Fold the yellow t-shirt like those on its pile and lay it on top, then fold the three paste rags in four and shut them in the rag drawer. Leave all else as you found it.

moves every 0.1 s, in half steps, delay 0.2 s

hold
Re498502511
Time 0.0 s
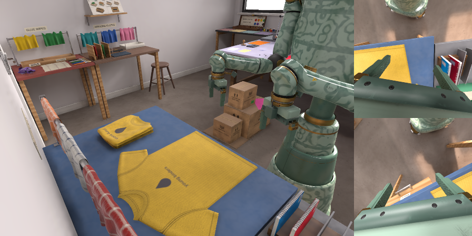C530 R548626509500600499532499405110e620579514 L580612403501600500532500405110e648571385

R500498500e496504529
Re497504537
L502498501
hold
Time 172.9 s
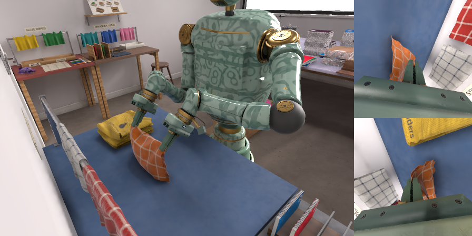C530 R453624447454575453559566547003e512622523 L485625406442575468441435453003e571577377

R538538530503500497500e521510552 L538538530e510520506
R538540530 L536540529503500497500e512524508
R536542529503500497500 L538542530e513526509
R536542529504500495500 L536540529503500497500
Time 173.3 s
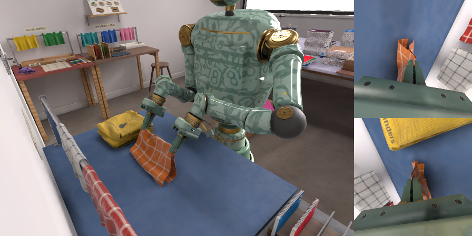C530 R462634454456577454561564548003e519624533 L494635414444577469439437452003e574582378

R536540529 L536540529504500495500
R538538530503500497500 L538540530
R539536531503500497500 L539538531503500497500
R539534531503498497500 L539534531503500497500
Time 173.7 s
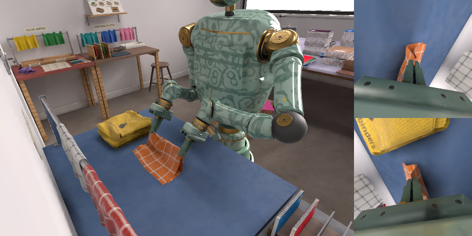C530 R469642460458579455562561549003e528624542 L501643419446579470438439451003e577588381

R541532533503500497500 L541532533501500496500
R542530534503500497500e522488551 L542530534501500496500e512520513
R544528535503500497500e517486554 L544528535503500497500
R541526533503500497500e524484545 L541526533
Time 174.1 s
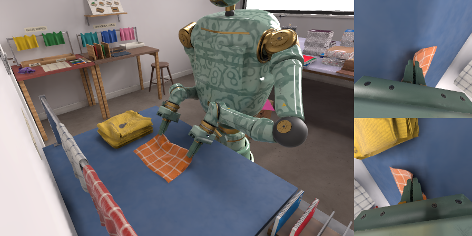C530 R478649467460581457563559550003e535622552 L510650427448581472436441450003e581593384

R525516519 L525516519501500498500
R509504505
hold
R500500500
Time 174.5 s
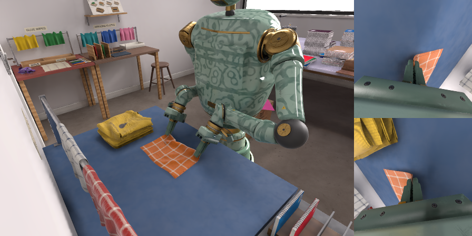C530 R484652472461582458564557551003e538619558 L516654431449581473436442449003e583596386

L502498501
hold
R500500500
L500500500
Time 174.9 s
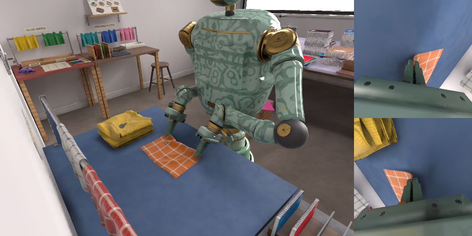C530 R484653472461582458564557551003e538619558 L516654431449581473436443449003e583596386

hold
hold
R500500500500500500519 L500500500500500500519
hold
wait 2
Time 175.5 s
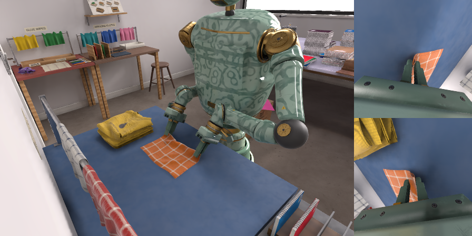C530 R484653471461582458564557551022e538619558 L516654431449581473436443449022e583596386

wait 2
R516494512503500497500 L516494512503500497500
R530488521505500494503 L530486521505500494503
R525480517505500494500 L522480517505500494500
R512476508 L509478508504500495500
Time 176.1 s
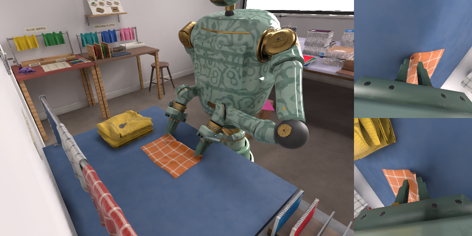C530 R487651474462583459565555552025e540618559 L519652433451583474434445448025e584597387

R502470501503498497500 L503472503
R500464500503500497504 L502464501500500497504
R500458500e475512489 L500456500
R498456499e457514494 L500456500501500498500
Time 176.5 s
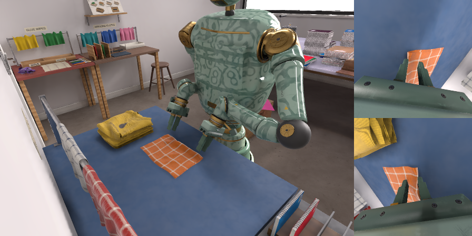C530 R488645475465585461567552553029e541619557 L521646434453585476433448447029e584596386

R498472499e469510497 L499474502
Re489504498 L499492502
L500498500
hold
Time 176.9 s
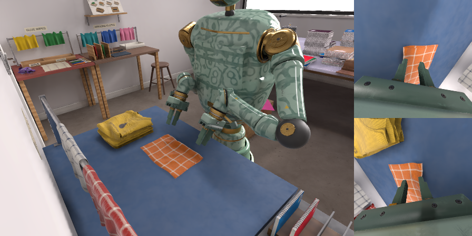C530 R488639475465585461567552553029e535621556 L520640434453585476433449447029e583595385

hold
hold
R480460483497500503500 L480462483497498503500e484482488
R458422466496500505503 L458424466495498506503
R447414457495500506500 L447414457495500506500
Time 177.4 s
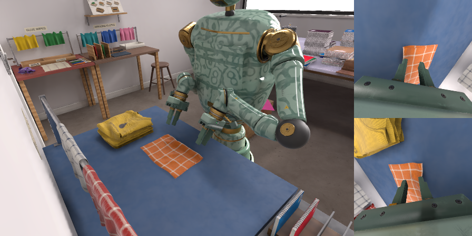C530 R487635473464584460566553553029e533622553 L519637433453585475434447447029e582594384

R449418455495500506500e433510407 L447418457495500506504
R447420457495500506500e426502409 L447422457493500508500
R443424456495500506503e427492410 L446426456495500509506
R443430453495500506500e429484417 L443430453495500509500
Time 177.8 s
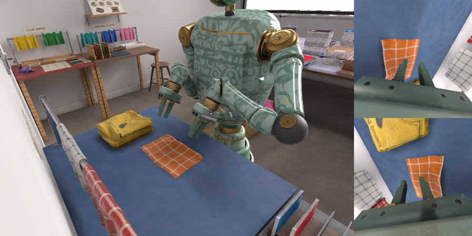C530 R476619465461582458564557551032e519624532 L508620424449582472436443449029e575584379

R441434452493500508500e435478425 L441434452493500508500
R440442453493500508500e441474433 L440440453493500508500
R439448452495500506503e449470440 L440446450493500508503
R437454451495500506500e459468446 L438454449495500506500
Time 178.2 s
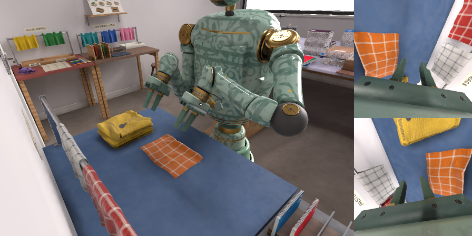C530 R463604454457578454561563549035e504620515 L496606414445577469439437452035e571575376

R438460449495500506500e470468450 L438460449496500507500
R436466449496500505500e471468451 L438466449498500506500
R434470448496500505500e467464456 L435468446497500503500
R431472445e451462468 L432470444497498503500
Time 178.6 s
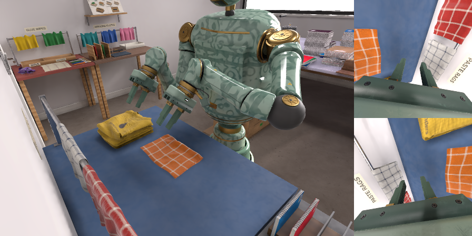C530 R449595443454575452558566547038e495612503 L482596402442574466442433454038e567570375

R429472444497500503503e454458468 L431472445497498503503
R427476444496500505500e469456460 L429472444497500503500
R428480443e471454464 L429476441497500503500
R426482438e469448465 L428480440497500503500
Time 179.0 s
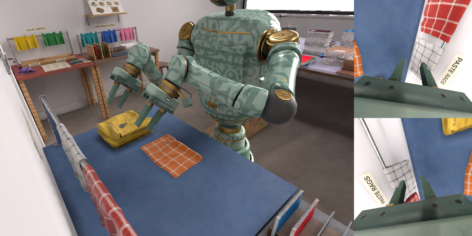C530 R434589430453573451557568547041e486602494 L466590390441573465443432454038e560566377

R422484437495500503500e473442464 L423484439496500505504
R421490439e475438465 L422488437
R426494441496500505500e475436468 L428492440497500503500
R456498465 L459496465
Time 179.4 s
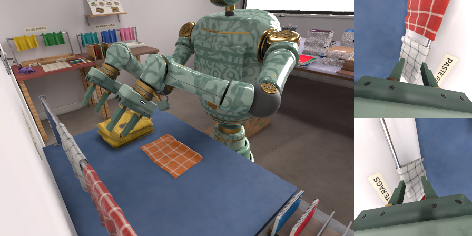C530 R416585416452572450556569545041e479588486 L449586376440572464444430455042e549563382

R486498488 L488498489
hold
hold
L500502500
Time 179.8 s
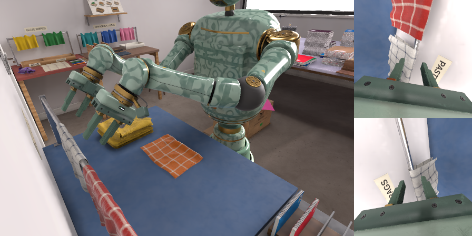C530 R408584410451571449555570545041e477582483 L442585370440571463445430456042e545561385

hold
R497506497 L497508497
R492518491 L489520491
R489528485 L482530484
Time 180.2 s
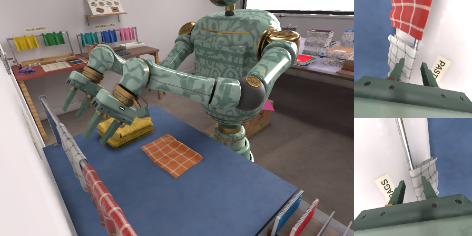C530 R408585409451570449555571544041e477583483 L441586369439571463445429456042e545561385

R486532483 L479534482497498500500
R485530481 L479532482
R483526483 L479530484
R479528484 L479528482
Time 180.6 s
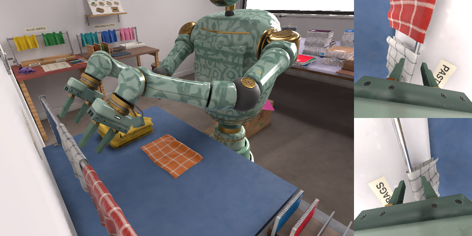C530 R405591406451571449555570544041e477581482 L437593366440570462445429456042e541563388

R475528483 L477528480
R479520487 L482522487
R491508495
hold
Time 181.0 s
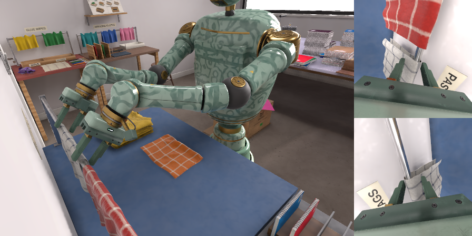C530 R400598401451571449555571544041e475576481 L432600361440570462445429456042e536563393

L503498500
hold
hold
hold
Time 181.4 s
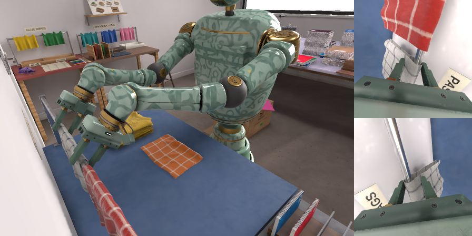C530 R400598401450570449555571544041e475576481 L432600361440570462445429456042e536563393

hold
hold
hold
hold
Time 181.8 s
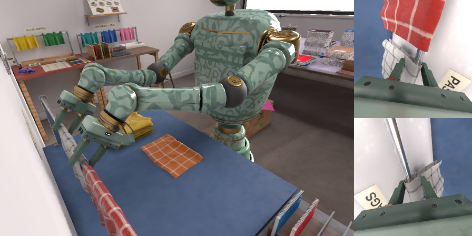C530 R400598401450570449555571544041e475576481 L432600361440570462445429456042e536563393

hold
hold
hold
hold
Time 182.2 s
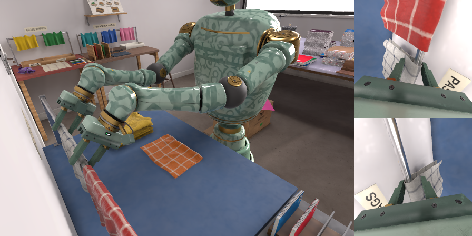C530 R400598401450570449555571544041e475576481 L432600361440570462445429456042e536563393

hold
hold
hold
hold
hold
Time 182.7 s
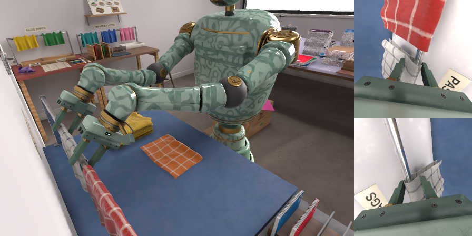C530 R400598401450570449555571544041e475576481 L432600361440570462445429456042e536563393

hold
hold
hold
R502500501500500500497 L500498500500500500497
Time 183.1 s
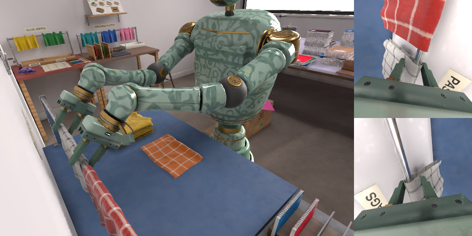C530 R400598401450570449555571544041e475576481 L432600361440570462445429456042e536563393

R502498501500500500496 L500498500500500500496
L500498503500500500497
R500498500500500500497
L502498501500500500497
R502498501500500500497
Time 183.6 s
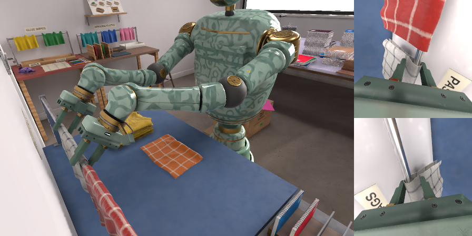C530 R400598401450571449555571544034e475575481 L432600361440570462445429456036e536563394

L500498500500500500497
R502500501500500500497
L502500501500500500497
R502502501498500499497
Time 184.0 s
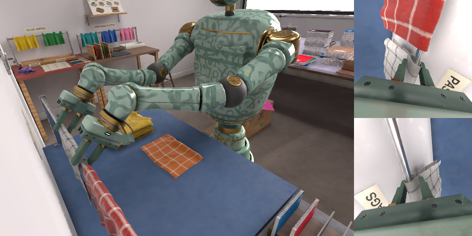C530 R399598401450570449555571544029e474575481 L431600361440570462445429456030e536563394

L503500503500500500497
R503502503500500500497
L503502503
R505504504501500498500
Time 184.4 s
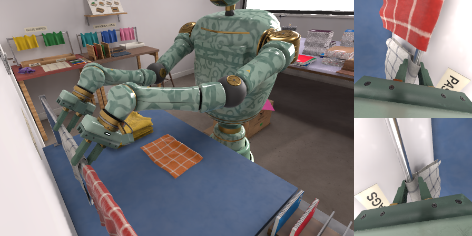C530 R399598401450570449555571544025e475576481 L431599361440570462445429456026e536563394

hold
hold
R505502504
R506500505 L505500504
R509498505 L506498505
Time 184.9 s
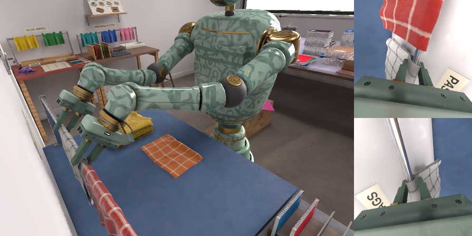C530 R399598401450570449555571544026e475576481 L431599361440570462445429456026e536563394

R510498506 L508496507
R510496506 L508496507
R509498508 L509496505
R506498505 L507496504
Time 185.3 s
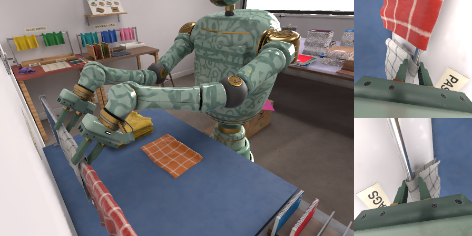C530 R400596402450570449555571544025e475577481 L432599362440570462445429456025e537563393

R504498501 L503498503
R503498500 L500498500500500500497
R500498500501500498497 L498496499500500500496
R500496500500500500496 L500496500
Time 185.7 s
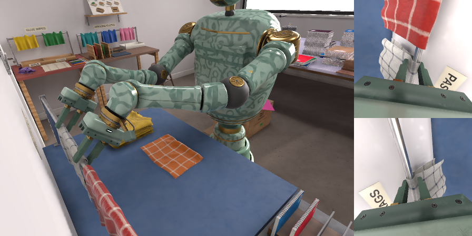C530 R401596402450570449555571544024e475577481 L432598362440570462445429456025e537563392

R503496503 L503496503501500498497
R505496504500500500497 L503494503
L505496504500500500497
R505498504 L505496504
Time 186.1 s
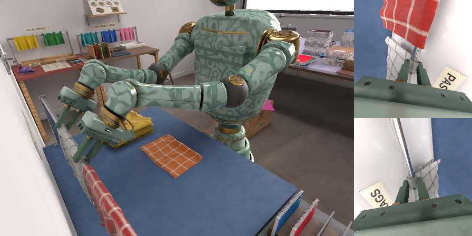C530 R401595402450570449555571544019e475577481 L432597362440570462445429456019e537562393

R505496504 L505496504
R505496504 L506494505
R505496504 L506494505
R505496504 L506494505
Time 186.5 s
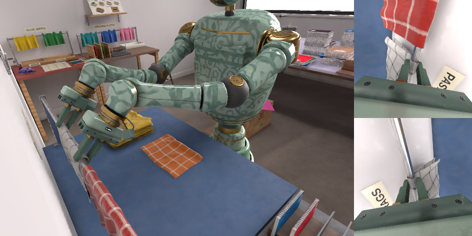C530 R401594402450570449555571544019e475577481 L433597362440570462445429456018e538563392

R505496504501500498497
R505496504501500498496 L505496504
R505496504 L505496504
R503498503500500500497 L505496504
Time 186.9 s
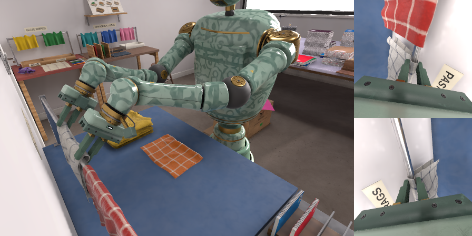C530 R401594403451570449555571544016e476577481 L433596363440570462445429456018e538563391

R503498503 L505496504
R503498503500500500497 L505496504
R503496503 L504498501500500500497
R503496503500500500497 L503496503500500500496
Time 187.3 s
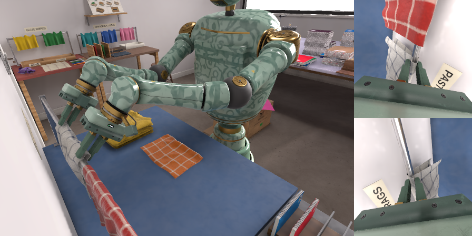C530 R402593404450570449555571544010e476578481 L434595363440570462445429456017e539563391

R503496503 L503496503
L503498503500500500497
R502498501 L503496503
L502496501500500500497
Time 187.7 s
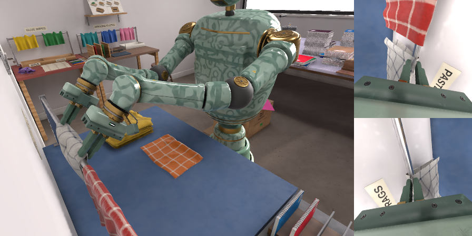C530 R403592404450570449555571544005e476579481 L435594364440570462445429456010e540563390

R502498501500500500497
L500500500500500500497
hold
hold
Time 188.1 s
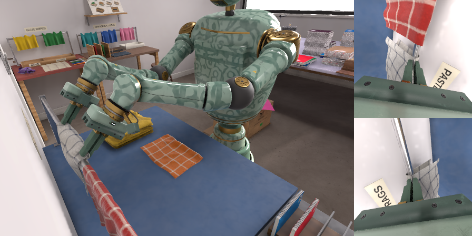C530 R403592404451571449555570544003e476579482 L435593364440570462445429456003e540563390

L502504501
R498496499499500502508
L502504501501500498508
R498498499499500502508
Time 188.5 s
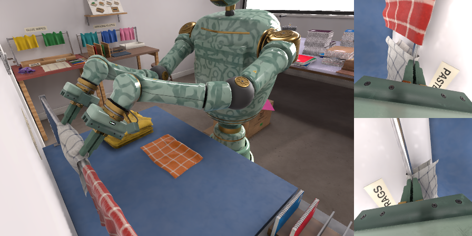C530 R403592404451571449555570544004e476579482 L435593364439570461446428456003e540563390

L500502500501502498508
hold
hold
hold
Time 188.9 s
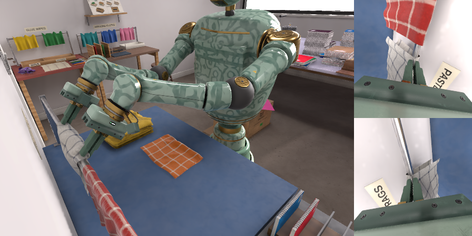C530 R403592404450570449555571544004e477579481 L435594364440570462445429456004e540563390

hold
hold
hold
hold
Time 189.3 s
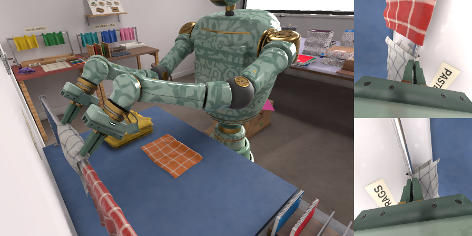C530 R403592404450570449555571544004e477579481 L435594364440570463445429456004e540563390

R509480508500502500490e496506505 L512482508500500500490
R520460517 L521462516
R523454520 L524454518503500500500
R523452520 L524450521e516478482
